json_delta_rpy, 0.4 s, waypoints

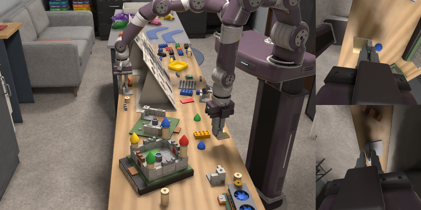R 524 -404 44, 0 0 -100, -96 28 0, 18. L 350 204 90, 1 0 -100, 100 -8 1, 11. Base. Camera 974 1058 770, -35 -80 -48, -91 40 0

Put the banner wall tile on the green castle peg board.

{"right": {"position": {"x": -0.9, "y": -0.7, "z": -11.0}, "rotation": {"roll": 0.0, "pitch": -0.2, "yaw": -0.1}}, "left": {"position": {"x": 8.4, "y": -18.9, "z": 24.4}, "rotation": {"roll": -0.2, "pitch": 0.7, "yaw": -20.6}, "grip": 0.00}, "base": {"forward": 1.0, "left": 0.4, "turn_left": 0.0}}
